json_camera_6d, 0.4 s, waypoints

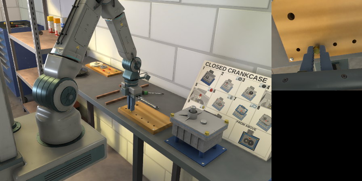R -23 82 1142, -2 92 40, 58 34 -74, 11. Base. Camera 582, 2 -91 -40
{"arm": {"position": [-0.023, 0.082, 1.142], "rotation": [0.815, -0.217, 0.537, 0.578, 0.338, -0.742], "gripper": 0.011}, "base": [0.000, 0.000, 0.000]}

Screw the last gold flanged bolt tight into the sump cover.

{"arm": {"position": [0.008, 0.054, 1.108], "rotation": [0.568, -0.321, 0.757, 0.823, 0.242, -0.514], "gripper": 0.008}, "base": [0.000, 0.000, -0.001]}
